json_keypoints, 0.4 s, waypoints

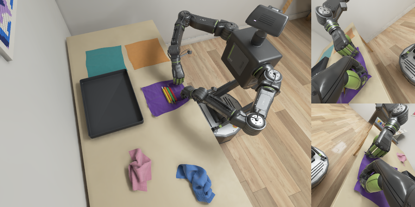R 433 -85 793, -1 2 -100, 6 100 2, 0, tips 15 46 121, 20 57 124, 4 58 124, -13 58 121, -27 60 109. L 426 62 795, 1 -3 -100, -5 100 -3, 0, tips 17 -43 122, 21 -58 125, 5 -56 124, -12 -53 122, -28 -55 109. Base. Camera 861 637 1835, -17 -49 -85, -95 32 0
{"right": {"points": [434.2, -88.1, 913.3, 432.2, -95.4, 793.1, 433.3, -75.5, 793.5], "thumb": [15.1, 46.4, 120.7], "index": [20.5, 57.4, 123.9], "middle": [4.1, 58.0, 124.0], "ring": [-12.8, 57.5, 121.5], "little": [-27.4, 59.6, 109.5]}, "left": {"points": [425.5, 65.3, 914.8, 425.7, 72.1, 794.6, 426.6, 52.2, 795.1], "thumb": [16.7, -43.3, 121.7], "index": [21.0, -57.6, 125.4], "middle": [4.6, -55.9, 124.2], "ring": [-12.2, -52.7, 121.6], "little": [-27.9, -54.7, 109.0]}, "base": [0.0, 0.0, 0.000]}

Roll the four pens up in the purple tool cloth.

{"right": {"points": [433.2, -96.5, 910.9, 430.2, -121.3, 790.4, 433.3, -66.2, 791.6], "thumb": [15.3, 21.7, 124.9], "index": [21.5, 73.5, 125.1], "middle": [4.1, 71.3, 125.7], "ring": [-12.8, 69.8, 121.5], "little": [-26.7, 72.0, 109.5]}, "left": {"points": [424.8, 64.2, 916.9, 425.2, 71.6, 796.7, 426.1, 51.6, 797.1], "thumb": [17.4, -55.3, 116.6], "index": [20.0, -46.6, 121.5], "middle": [4.7, -52.7, 122.6], "ring": [-12.2, -52.6, 121.6]}, "base": [0.1, -0.2, 0.000]}
